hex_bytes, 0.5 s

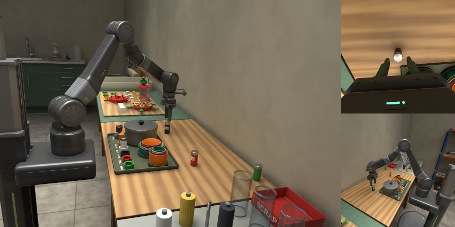R 11 436 1414, 0 100 0, 30 0 -95, 47. Base. Camera 533, 2 28 96, 100 -6 0

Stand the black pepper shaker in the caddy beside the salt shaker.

7FC7FE9D7800800800922800800800
